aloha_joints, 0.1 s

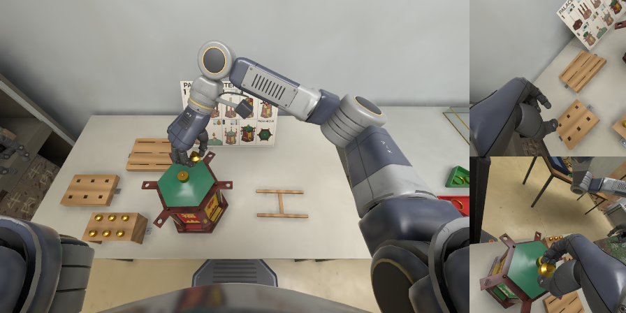R joints 3 79 -71 77 107 -88 -60, 364 105 336, 0 0 -100, -70 72 0, 20, tips 15 29 124, 24 63 125, 6 65 125, -10 43 56, -22 42 51. L joints 98 63 -49 83 80 -96 -43, 344 563 333, 0 1 -100, -96 26 0, 11, tips 15 -28 125, 15 -66 126, 6 -43 74, -10 -40 66, -21 -39 60. Torso joints 681. Base. Head 0 57. Camera 103 3 748, 54 0 -84, 0 -100 0
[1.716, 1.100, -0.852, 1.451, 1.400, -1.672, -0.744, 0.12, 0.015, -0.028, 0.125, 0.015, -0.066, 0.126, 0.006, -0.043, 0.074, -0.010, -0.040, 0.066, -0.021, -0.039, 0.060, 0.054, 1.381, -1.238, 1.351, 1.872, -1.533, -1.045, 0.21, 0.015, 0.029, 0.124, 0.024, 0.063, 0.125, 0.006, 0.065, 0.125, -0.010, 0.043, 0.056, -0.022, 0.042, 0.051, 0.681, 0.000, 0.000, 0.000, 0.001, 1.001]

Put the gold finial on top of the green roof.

[1.717, 1.099, -0.852, 1.451, 1.400, -1.672, -0.745, 0.11, 0.015, -0.028, 0.125, 0.015, -0.066, 0.126, 0.006, -0.043, 0.074, -0.010, -0.040, 0.066, -0.021, -0.039, 0.059, -0.067, 1.408, -1.238, 1.250, 1.903, -1.579, -1.143, 0.06, 0.015, 0.046, 0.119, 0.023, 0.055, 0.123, 0.006, 0.056, 0.121, -0.010, 0.043, 0.056, -0.021, 0.042, 0.051, 0.681, 0.000, 0.000, 0.000, 0.003, 0.998]
